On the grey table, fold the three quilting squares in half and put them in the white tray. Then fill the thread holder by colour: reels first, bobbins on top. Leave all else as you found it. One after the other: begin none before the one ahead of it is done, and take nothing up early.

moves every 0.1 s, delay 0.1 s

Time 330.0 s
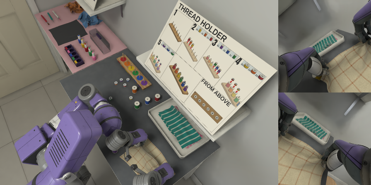C556 R529756308504600503582495557000t516542622i521556624m504558624r488554622e513732221 L504755344504600503418505443000t515462626i521449626m504452626r488453622e441717392

R500503500 L499504499
R499503499 L499506499
R499502499 L498507499
R499502500 L498508499
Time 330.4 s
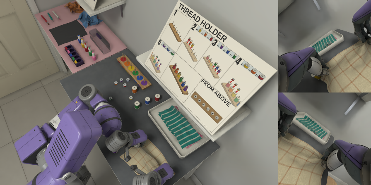C556 R529757308504600503582495557000t516542622i521556624m504558624r488554622e513733220 L504757343505600503418505443000t515462626i521449626m504452626r488453622e442718392

R500502500 L498508499
R500503500 L498508499
R500503499 L498508498
R499502499 L498508499
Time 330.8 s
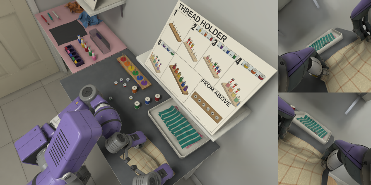C556 R529758308504600503582495557000t516542622i521556624m504558624r488554622e513733220 L503760343505600503418506443000t515462626i521449626m504452626r488453622e442719392

R499502500 L498508499
L499506499
R500501500 L499504499
L499503499
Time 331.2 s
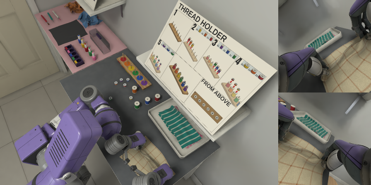C556 R528758308504600503582495557000t516542622i521556624m504558624r488554622e512733220 L502763342505600503418505443000t515462626i521449626m504452626r488453622e442721393

L500502500
Lt501482494
Lt501486495i500505498m500502498r500498500
L499499500499500501500t500491497i500502499m500499499r500497500
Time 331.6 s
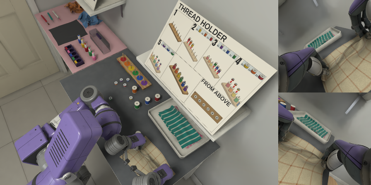C556 R528758307504600503582495557000t516542622i521556624m504558624r488554622e512733220 L502764342504600503418505443000t515462626i521449626m504452626r488453622e442722393

L499499500499500502500t500501499i500494500m500491500r500492500
L500499500499500502500t500495498i500498500m500496500r500496500
L499499499499500502500t500501498i500490500m500492500r500492500
L499499499498500502500t500500499i500496499m500498500r500497500
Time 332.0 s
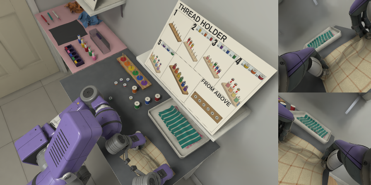C556 R528758307504600503582495557000t516542622i521556624m504558624r488554622e512733220 L502763342502600502418503443000t515461625i521447626m504446625r488447622e442722393

L499498499t500507500i500493499m500493500r500493500
L499498499499500501500t500504501i500498500m500497500r500497500
L499498499t500508500i500493500m500493500r500492500
L499498499t500503500i500498500m500497500r500497500
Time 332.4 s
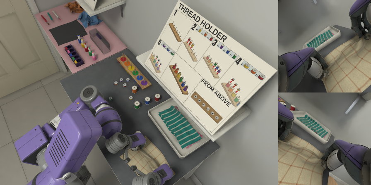C556 R528758307504600503582495557000t516542622i521556624m504558624r488554622e512733220 L501763342500600500418500443011t515466624i521440625m504440625r488440622e442722393

L499497500t500508500i500493500m500493500r500493500
L499497500t500503500i500498500m500498500r500498500
L499497500t500507500i500493500m500493500r500493500
L499498499t500508500i500493500m500492500r500492500
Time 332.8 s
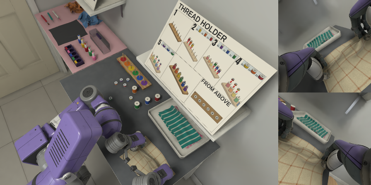C556 R528758307504600503582495557000t516542622i521556624m504558624r488554622e512733220 L501761341500600500418500443023t515472624i521434625m504434625r488434622e442721393

Lt500507500
Lr500497500
hold
hold
L501501499t500499500i500499500r500501500
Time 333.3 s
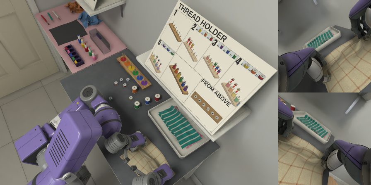C556 R528758307504600503582495557000t516542622i521556624m504558624r488554622e512733220 L501761341500600500418500443038t515480624i521427625m504426625r488426622e442721392

L502501498501500499500t500498500i500502500m500502500r500502500
L502502496t500495500i500501500m500501500
L502503496501500498500t500498500m500502500r500502500e502497497
L502504496501500498500t500498500i500501500m500501500r500501500
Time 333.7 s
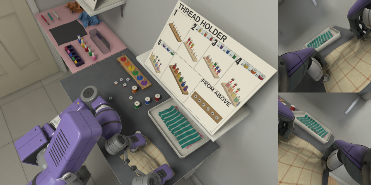C556 R528758307504600503582495557000t516542622i521556624m504558624r488554622e512733220 L501762340501600501418501443034t515476624i521428625m504428625r488428622e443721392

R500500500 L501503497t500495499i500503500m500502500r500501500
L500504498t500499500i500499500m501500500
L500504500t500496500i500502500m500501500r500501500
L500505500501500500500t500503500i500501500m500501500
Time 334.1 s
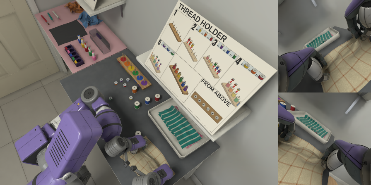C556 R528758307504600503582495557000t516542622i521556624m504558624r488554622e513733220 L502763339503600502418503443030t515474624i521429625m504429625r488429622e444720391

L500505500t500502500m500502500r500501500
L500506500500500499500
L500506500i500501500r500501500
L500505500t500497500r500505500
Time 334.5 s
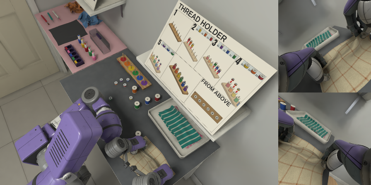C556 R528758307504600503582495557000t516542622i521556624m504558624r488554622e513733220 L502766339504600502418504443030t515475624i521431625m504431625r488430622e444722391

L501504500t500499500m500501500r500501500
L501504500t500498500i500501500r500504500
Lt501494499i500504500m500502500r500503500
Lt500501500i500499500m499500500r500501500
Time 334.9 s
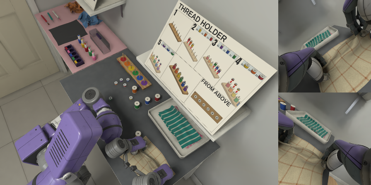C556 R528759307504600503582495557000t516542622i521556624m504558624r488554622e513733220 L502767339504600502418504443026t515473624i521432625m504432625r488434622e444723391

L500501500t500497500i500502500m500501500r500502500
L500501500501500500500t499501501m500502500r500499500
Lt500499500i500501500m500501500r500502500
L500500501t500494498i500504499m500502499r500503500
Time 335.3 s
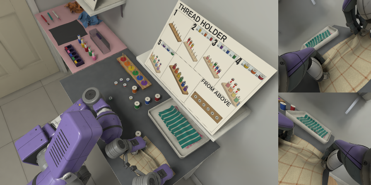C556 R528759307504600503582495557000t516542622i521556624m504558624r488554622e513733220 L502768339504600503418505443022t515471624i521434625m504434625r488435622e445723391

Lt501489497i500506499m500503499
Lt501491498r500502500
L500500500500500499500m500502500
Lt500498500i500502500m500502500r500502500
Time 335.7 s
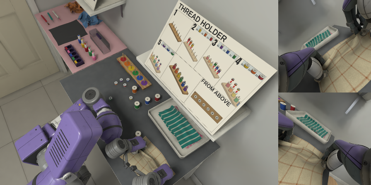C556 R528758307504600503582495557000t516542622i521556624m504558624r488554622e513733220 L502768339504600503418505443008t516461622i521440624m504436624r488439622e445723391

Lt500498500i500502500m500502500
Lt500498500i500503500m500502500r500502500
Lt500497499i500503499m500502500r500502500
Lt500498500m500502500r500503500
Lt499501501i500501500
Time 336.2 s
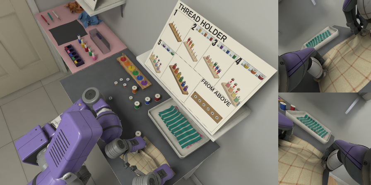C556 R528758307504600503582495557000t516542622i521556624m504558624r488554622e513733220 L502768340505600503418505443004t516459622i521442624m504439624r488441622e444723391

Lt499503501i500499500
Lt499504501i500499501r500501500
Li500498501m500500501r500501500
Lt500503501
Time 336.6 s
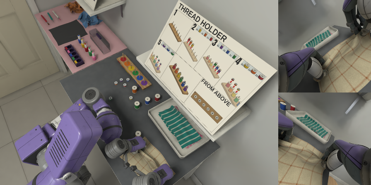C556 R528758307504600503582495557000t516542622i521556624m504558624r488554622e513733220 L502768340505600503418505443005t515461622i521442624m504440624r488444622e444723391

hold
Lt500501501r500501500
Lt500496499i500503499m500502499
Lt501491498i500505499m500503499
Lt501492497
Lt501494498i500503499r500501500
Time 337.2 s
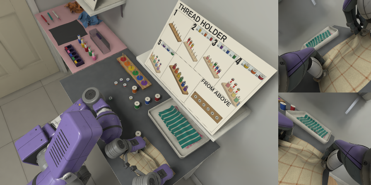C556 R528758307504600503582495557000t516542622i521556624m504558624r488554622e513733220 L502768340505600503418505443002t516460623i521444624m504442624r488445622e444723391

Li500504499m500502500
Lr500501500
hold
Lt500495499r500501500
L500499500
Lt500494498m500502499r500501500
L500498500i499505498r500501500
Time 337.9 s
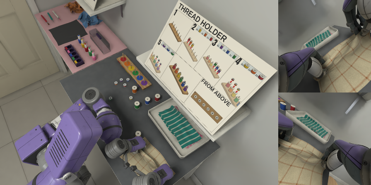C556 R528759307504600503582495557000t516542622i521556624m504558624r488554622e513733220 L502768340505600503418505443000t516458623i521444625m504444625r488447622e444723391

L500497500
L500497500
L500497500
L500496500
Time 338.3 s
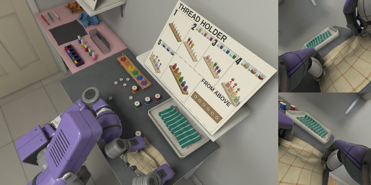C556 R528758307504600503582495557000t516542622i521556624m504558624r488554622e513733220 L502766339505600503418506443000t516458622i521444625m504444624r488448622e444723391

L500495500
L500494500
R500499500 L501492501
L501491501
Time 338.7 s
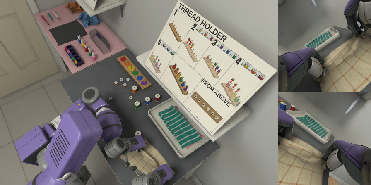C556 R528758307504600503582495557000t516542622i521556624m504558624r488554622e513733220 L502765340504600503418505443000t516458622i521444625m504444624r488448622e444722391

R500499500 L501492500
R500499499 L501492500
R500498499 L501491500
R500498500 L501490500
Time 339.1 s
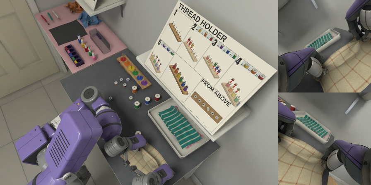C556 R528758307504600503582495557000t516542622i521556624m504558624r488554622e513733220 L503761340505600503418505443000t516458622i521444625m504444624r488448622e444720390

R500498500 L501490500
R501497500 L501491500e498493499
R501496499 L500490500e498491498
R500494500 L501490500
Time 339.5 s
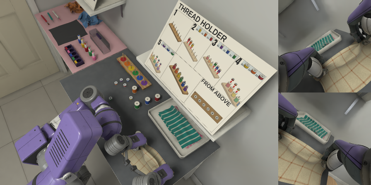C556 R529757307504600503582495557000t516542622i521556624m504558624r488554622e513733220 L503757340505600503418505443000t516458622i521444625m504444624r488448622e444718390

R500492500 L501490501
R501490500 L502490501
R501488500 L502488500
R501487500 L502488500
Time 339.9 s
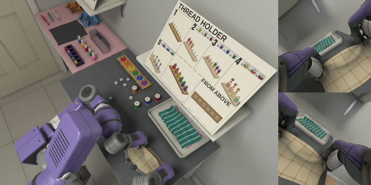C556 R529754307504600503582495557000t516542622i521556624m504558624r488554622e513732220 L504752340505600503418505443000t516458622i521444625m504444624r488448622e443715389

R501486500 L502489500
R502486500 L502489500
R501487499 L502488500
R502487500500501500500 L502488501500501500500
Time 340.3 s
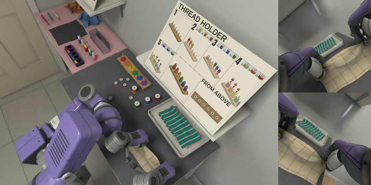C556 R529748307504600503582495557000t516542622i521556624m504558624r488554622e514730222 L504748340504600503418505443000t516458622i521444625m504444624r488448622e443713388

R502487500 L503488501
R503486501 L504488502
R504486501501500499500 L506487502
R506486503 L508486504501500499500
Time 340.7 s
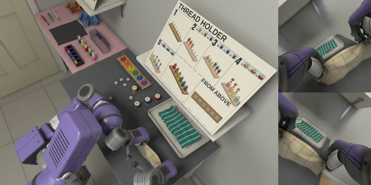C556 R530742307504600503582495556000t516542622i521556624m504558624r488554622e515728224 L506742340504600503418505444000t516458622i521444625m504444624r488448622e443711387

R509486504501500498500 L510485505502500498500
R510485506502500497500 L511485506502500497500
R511485506502500497500 L512485507501500497500
R512485506502501497500 L513485507502500497500e498493497
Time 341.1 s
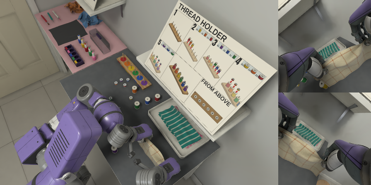C556 R534736309507600505582492556000t516542622i521556624m504558624r488554622e516726227 L510736343507600505418508444000t516458622i521444625m504444624r488448622e443708386

R512486506502501497500 L513486507502500497500e498492496
R511487506502500497500 L512487507502501497500
R510489506502500498500 L511489506502501497500
R508491505501500498500 L509491505
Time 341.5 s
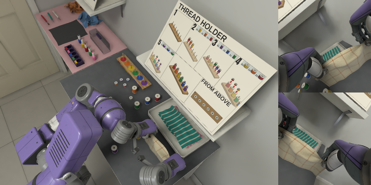C556 R539730311511599507582487556000t516542622i521556624m504558624r488554622e517725230 L515730346511599507418513445000t516458622i521444625m504444624r488448622e442706384

R506494503501500498500 L507494504501500498500
R503497502
L501499501
hold
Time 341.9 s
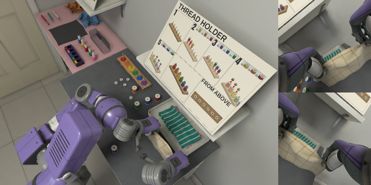C556 R541727313513599509582484555000t516542622i521556624m504558624r488554622e518724232 L518727347513599509418516445000t516458622i521444625m504444624r488448622e442705384

R500500500
hold
hold
hold
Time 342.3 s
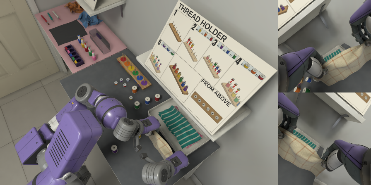C556 R541727313513599509582484555000t516542622i521556624m504558624r488554622e518724232 L518727347513599509418516445000t516458622i521444625m504444624r488448622e442705384

hold
hold
hold
L500500501
R502500505 L502500505
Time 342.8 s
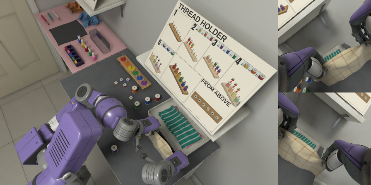C556 R541727313513599509582484555000t516542622i521556624m504558624r488554622e518724232 L518727347513599509418516445000t516458622i521444625m504444624r488448622e442705384

R504499510501500499500 L504499510501500499500
R506499515502501498500 L507499516501500498500
R508499518502501497500 L508499519502501497500
R508500522502501497500 L509499522502501497500
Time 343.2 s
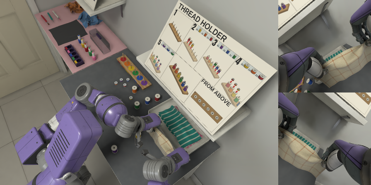C556 R543727318515598510582482554000t516542622i521556624m504558624r488554622e519724234 L520727352515598510418518445000t516458622i521444625m504444624r488448622e442706385

R509499524502501497500 L510499524502501497500
R509499523502501497500 L510499524502500497500e493503509
R509500522502500497500 L509500523502500497500
R508501522501500497500 L508501522e496509509
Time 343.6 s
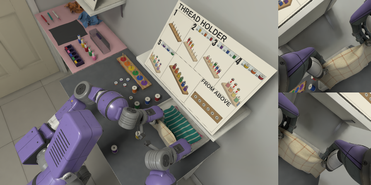C556 R547727328519597513582477553000t516542622i521556624m504558625r488554622e521723242 L525727363519597513419523447000t516458622i521444625m504444624r488448622e439708389

R508503522501501497500 L509503523501501498500e499516510
R509504524 L510505525501501497500e499516510
R509506524502500498500 L509506525
R509508523502500498500 L508507524501500498500
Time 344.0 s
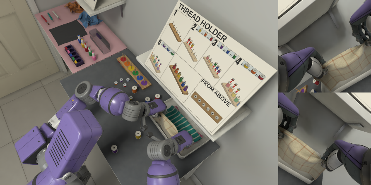C556 R551728338522597514581474552000t516542622i521556624m504558625r488554622e523723250 L529728373523596514419527448000t516458622i521444625m504444624r488448622e438713393

R508509520 L508508521502500498500
R506508515501500499500 L507509516
R504509511 L505509511
R503511506 L503511505
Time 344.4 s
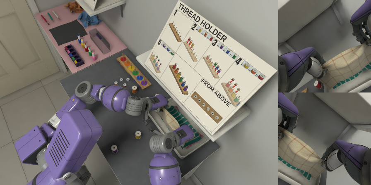C556 R554731346524596516581471552000t516542622i521556624m504558625r488554622e524724256 L532731381524596516419529448000t516458622i521444625m504444624r488448622e437716396

R502512502 L502513502
R501512500500500500500 L501512500499500501500
R501510500499500501500 L501510500
R501506500
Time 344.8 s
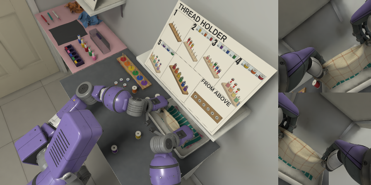C556 R555736347524596515581472552000t516542622i521556624m504558625r488554622e524726256 L532736382524596515419528448000t516458622i521444625m504444624r488448622e437719397

L500502500
hold
hold
R500500500
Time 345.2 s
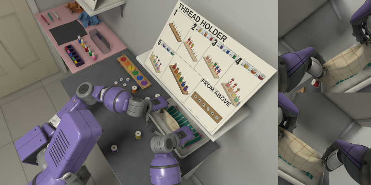C556 R555737347523596515581472552000t516542622i521556624m504558625r488554622e525727256 L532737382524596515419528448000t516458622i521444625m504444624r488448622e437720397

hold
hold
hold
hold
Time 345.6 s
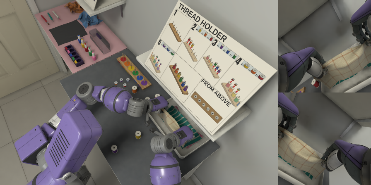C556 R555737347523596515581472552000t516542622i521556624m504558625r488554622e525727256 L532737382523596515419528448000t516458622i521444625m504444624r488448622e437720397

hold
hold
R500505500 L500505500
R500511500500500501500 L500511500500501501500
R500515500 L500515501
